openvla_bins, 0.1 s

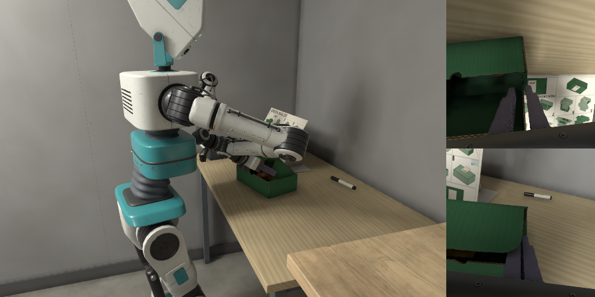R 202 98 1208, 74 39 55, 47 28 -84, 2. L 95 45 1385, 74 38 56, -53 -20 83, 20. Base. Camera 1342, -2 -96 -29

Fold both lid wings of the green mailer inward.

128 128 128 128 128 128 1 127 128 127 128 128 128 39 128 128 128
